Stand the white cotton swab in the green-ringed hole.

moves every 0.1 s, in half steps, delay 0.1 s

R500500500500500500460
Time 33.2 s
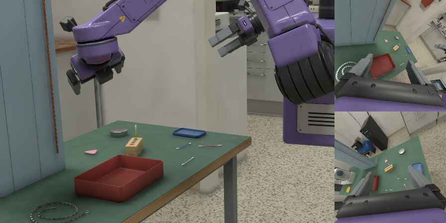C514 R537558689414550508533543584094e651582673 L461556565485550585586464536094e539484532

R497506497497504497460
R490516493492510493460
R480532483485516489465
R470546474478524483500
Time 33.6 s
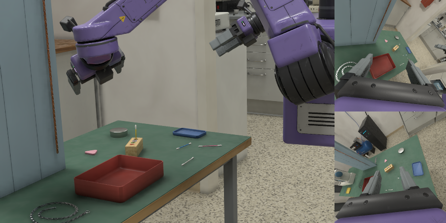C514 R536560688416553510538545581026e650580674 L461556565485550585586464536094e539484532

R466554469473528479500
R465558464472532477500
R465560462472534477500
R464562460472534477500
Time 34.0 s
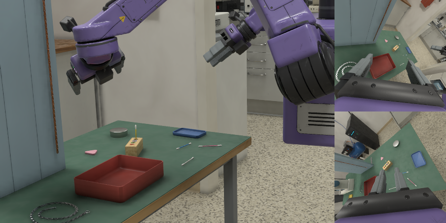C514 R530570682425565514556551566026e646572681 L461556565485550585586464536094e539484532

R465562458469532478500
R465562456469532478500
R468562455469532478500
R468564453470532476500
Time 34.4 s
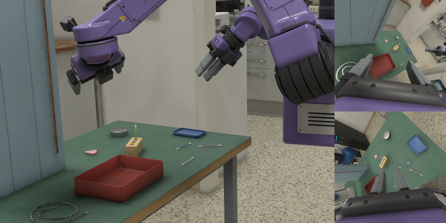C514 R524580675437576515573552545026e637559690 L461556565485550585586464536094e539484532

R470564453470534476500
R471562451472534477500
R473562452471534479500
R476562449469532478500
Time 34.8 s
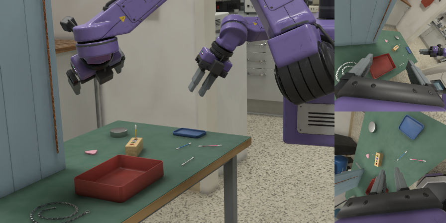C514 R519591668450586512586547521026e624539694 L461556565485550585586464536094e539484532

R476562449469532478500
R478560447467532478500
R480560448469532478500
R482560449467532478500
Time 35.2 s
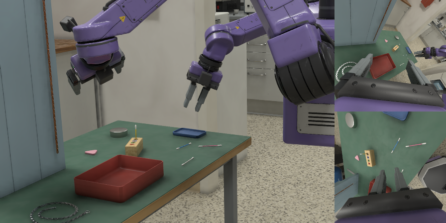C514 R516601660464593505593536497026e608528693 L461556565485550585586464536094e539484532

R486558450469532478500
R488558450467532478500
R492556452468532480500
R495556455468532480500
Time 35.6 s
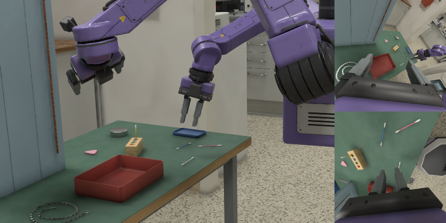C514 R514611652476597494594522474026e596528692 L461556565485550585586464536094e539484532

R498552458470530481500
R500546465472528481500
R502538471476524482500
R504530478481518486500
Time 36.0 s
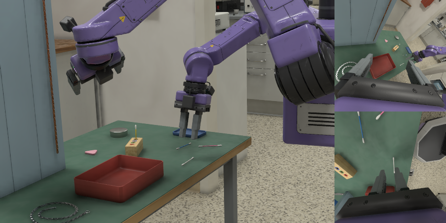C514 R514619645485597482590506457026e590532691 L461556565485550585586464536094e539484532

R505520485488512492500
hold
R501504496496504499500
hold
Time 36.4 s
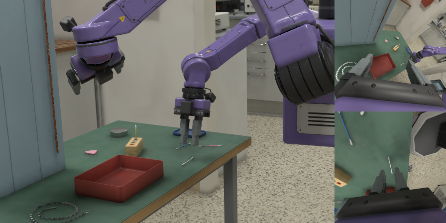C514 R514622644488597478588500452026e589533691 L461556565485550585586464536094e539484532

hold
hold
R499518498
R499534498
R497548495502498501500
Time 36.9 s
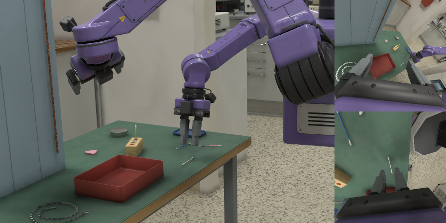C514 R514623643488597477587500451026e588534691 L461556565485550585586464536094e539484532

R497550495
R497542495
R499532498
R501522498
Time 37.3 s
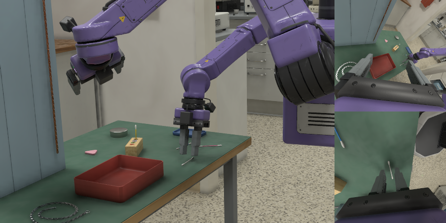C514 R513631643488597478588500452026e584537690 L461556565485550585586464536094e539484532

R501514498
hold
hold
hold
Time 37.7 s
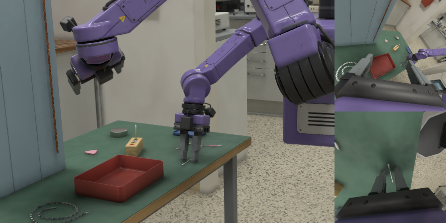C514 R513633642488597478588500452026e584538690 L461556565485550585586464536094e539484532

hold
R500500500500500500474
hold
hold
hold
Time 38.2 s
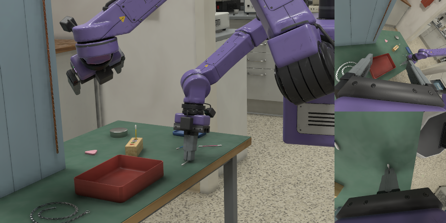C514 R513633642488597478588500452001e584538690 L461556565485550585586464536094e539484532

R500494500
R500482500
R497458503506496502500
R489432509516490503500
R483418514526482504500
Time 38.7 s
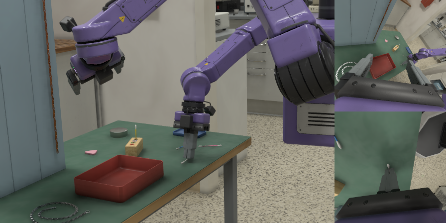C514 R513629643487597479588501453001e585535690 L461556565485550585586464536094e539484532

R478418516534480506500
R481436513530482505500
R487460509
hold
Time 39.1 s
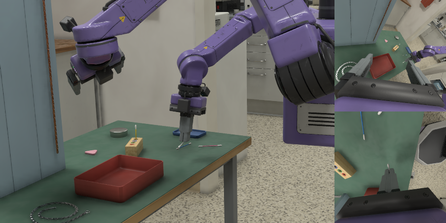C514 R510617645486599494592511463001e583527687 L461556565485550585586464536094e539484532

hold
hold
hold
R496496501508494500500
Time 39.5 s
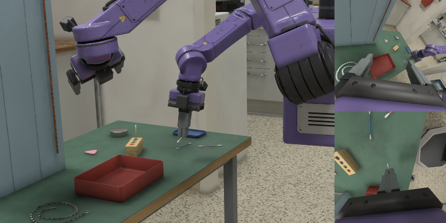C514 R510615646486599496593512465001e583526687 L461556565485550585586464536094e539484532

R491492503516490503500
R483488507525484506500
R478484512532480505500
R471482514538476507500
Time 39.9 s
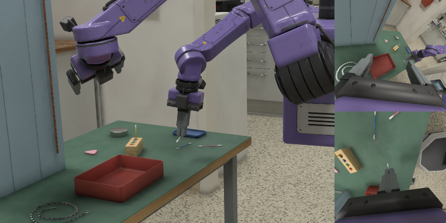C514 R508614646484599504594516471001e580523684 L461556565485550585586464536094e539484532

R466482517540474506500
R461484518539474508500
R456484520539474508500
R456486522539476508500
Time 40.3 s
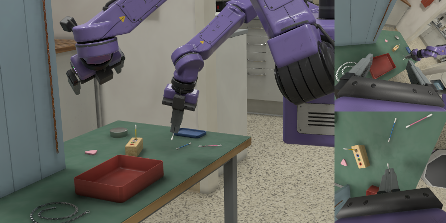C514 R502612649478595522596524490001e573517678 L461556565485550585586464536094e539484532

R454486522541476508500
R454488522541476508500
R451490523541474508500
R451492523540474506500
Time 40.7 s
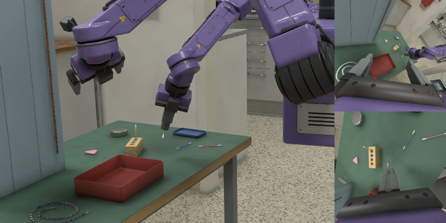C514 R495610653470587540595529510001e566514670 L461556565485550585586464536094e539484532

R451492525540474506500
R451494523539474508500
R451496523539474508500
R456498522539474508500
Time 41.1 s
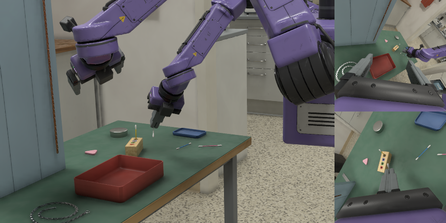C514 R486608657460575553591527530001e560513663 L461556565485550585586464536094e539484532

R456500522541474508500
R460502523541474508500
R460504521541474508500
R463506518539474508500
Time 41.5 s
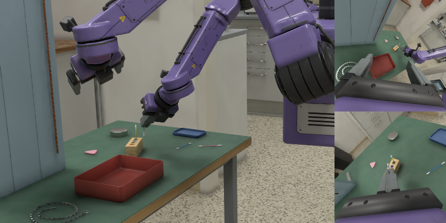C514 R479609661449560562585522549001e554514656 L461556565485550585586464536094e539484532

R468508517539474508500e465518450
R473510515539476508500
R477512514539476508500
R483512509536476507500
